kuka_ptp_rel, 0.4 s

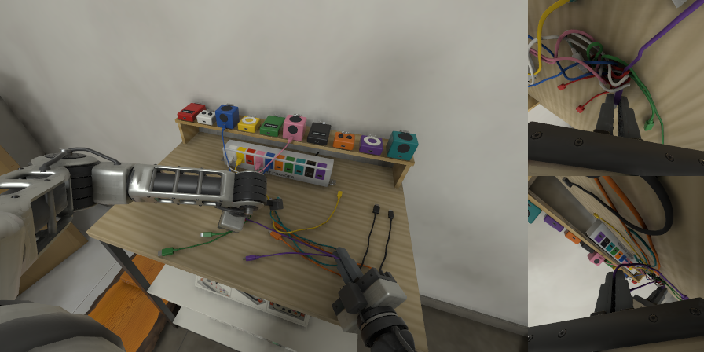R joints 19 38 -73 116 -52 -36 28, 402 -6 66, 81 57 -17, -43 35 -83, 2. L joints 54 47 -80 110 -145 101 -12, 422 281 28, 24 48 -84, -91 -19 -37, 8. Torso joints 465. Base. Head 25 42. Camera 116 35 504, 67 31 -67, 42 -91 0

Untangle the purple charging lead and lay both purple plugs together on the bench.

R: PTP_REL {A1 -0.30, A2 0.28, A3 0.20, A4 0.25, A5 -0.18, A6 -0.32, A7 0.09}
R: GRIP(0.2)
L: PTP_REL {A1 0.12, A2 -0.48, A3 -0.09, A4 -0.42, A5 -0.10, A6 -0.17, A7 -0.29}
L: GRIP(0.1)
